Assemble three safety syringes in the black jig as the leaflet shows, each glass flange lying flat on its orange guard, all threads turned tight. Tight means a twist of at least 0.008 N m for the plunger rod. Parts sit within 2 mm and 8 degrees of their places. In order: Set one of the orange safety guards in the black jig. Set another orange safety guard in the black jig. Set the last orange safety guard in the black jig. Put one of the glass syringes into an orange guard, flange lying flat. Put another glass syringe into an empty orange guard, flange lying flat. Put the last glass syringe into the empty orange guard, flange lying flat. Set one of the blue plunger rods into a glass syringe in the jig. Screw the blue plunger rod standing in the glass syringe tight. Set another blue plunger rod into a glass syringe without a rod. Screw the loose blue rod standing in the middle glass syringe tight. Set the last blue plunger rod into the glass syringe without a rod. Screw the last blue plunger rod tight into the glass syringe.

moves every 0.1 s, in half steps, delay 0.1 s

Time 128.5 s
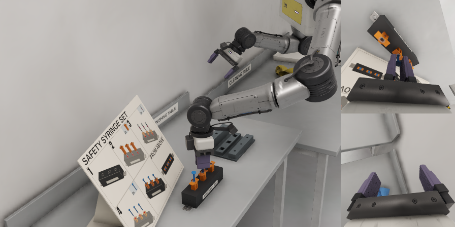C526 R542675718433574493436448557094e646659754 L512688542500600500506500400014e588614529

L500500500
L500500500500488500500
L500500500500470500510
L500500500500476500508
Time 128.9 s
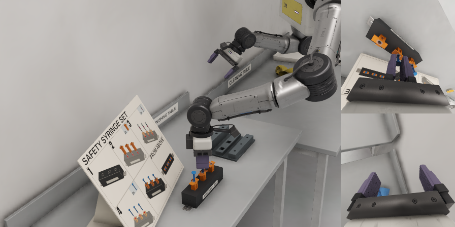C526 R542675718433574493436448557094e646659754 L512688542500600500500500400013e588614528

L500500500500490500500
hold
hold
hold
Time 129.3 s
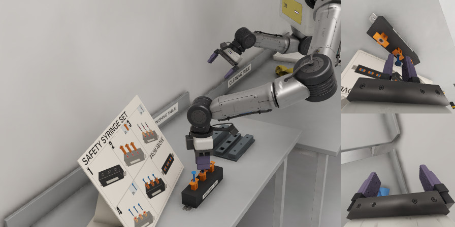C526 R542675718433574493436448557094e646659754 L512688542500600500508500400022e588614528

hold
hold
L490480513500498500509
L478460529
L459456561498494504500
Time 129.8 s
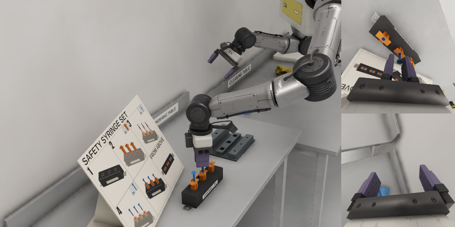C526 R542675718433574493436448557094e645659754 L512686543500600500508500400021e588614528

L444466589498488507500
L434474608500484508500
L433478609500482508500
L434480608498480510500
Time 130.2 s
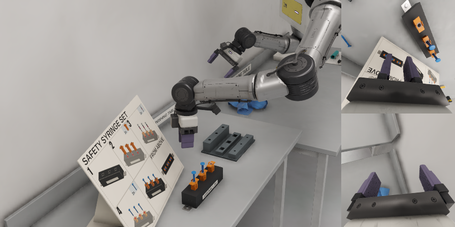C526 R542675718433574494436448557094e646659753 L499678563495600499518500402030e578615534

L433480606497480511500
L431486608497480511500e433524575
L434498608497480508500
L439526601497480508500
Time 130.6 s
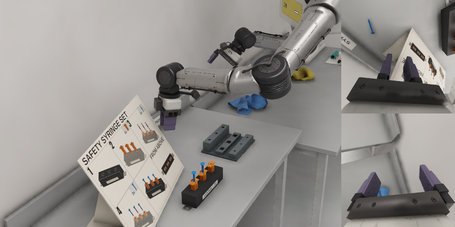C526 R542675718433574494436448557094e646659753 L484674587488599496532500405030e564620548

L444554589496482510500
L459586564496482510500
L475602541496482510500
L488594520497486508500
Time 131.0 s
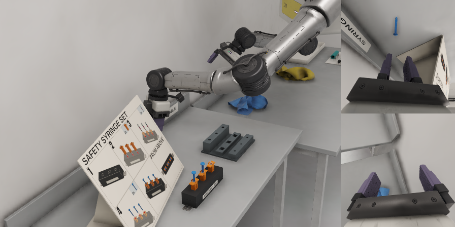C526 R542675718433574494436448557094e646659753 L474688604483598491546500411030e553625568

L496574507497490506500
L499548499498494504500
L500526497498496504500
L500512497
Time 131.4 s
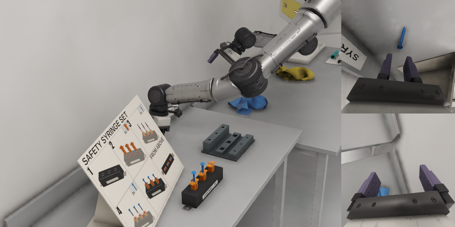C526 R542675718433574493436448557094e645659753 L473701606480597488552500415030e552631578

hold
hold
hold
hold
L500514500500500500494
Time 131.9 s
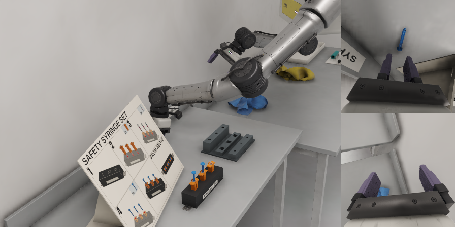C526 R542675718433574493436448557094e645659754 L473702605479597487552500415030e552631578

L501526501
L501530501
L500524500
L500516500
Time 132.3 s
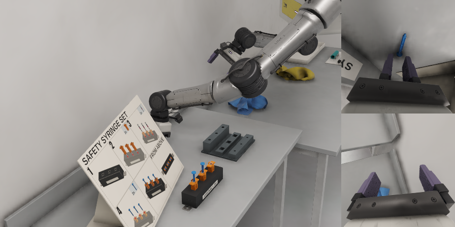C526 R542675718433574493436448557094e645659754 L473707606479597487552500415024e552632581

L500510500
L500506500
hold
hold
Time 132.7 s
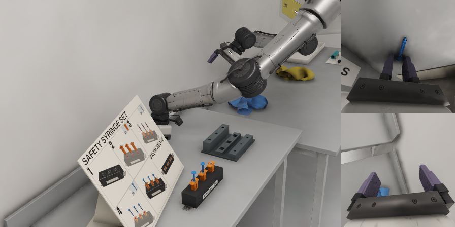C526 R542675718433574493436448557094e645659754 L473709606479597487552500415024e552633583

L499500499500500500486
hold
hold
hold
hold
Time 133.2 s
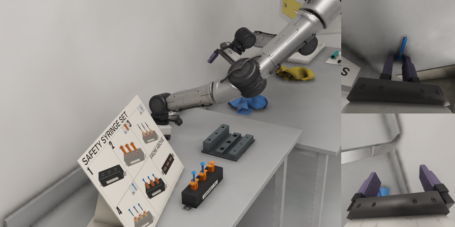C526 R542675718433574493436448557094e645659754 L472710606479597487552500415021e552633583

hold
hold
L500500500500500500496
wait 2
L510482496500492500500
L521466491500480500500e518504464
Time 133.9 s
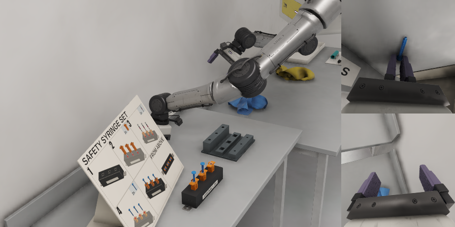C526 R542675718433574493436448557094e645659754 L473709606479597487553500415013e552633583

L537472484500458500500
L548488484501436499500
L554496484501426499500
L554498484500424500500
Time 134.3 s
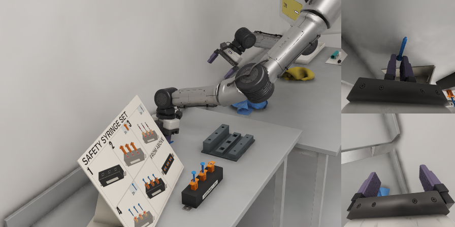C526 R542675718433574493436448557094e646659754 L481704602485597481580500440013e557635576

L556500483499424499500
L556502483499424499500
L554502484500424500500e533528491
L554504484500424500500e530522485
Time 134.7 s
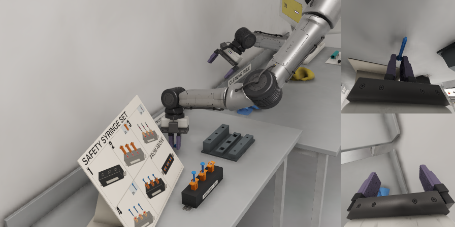C526 R542675718433574493436448557094e646659754 L493704599498597476600500492013e563639572

L553506486500430500500e524510479
L546508487500438500500
L540512489500454500500
L533518494500472500500
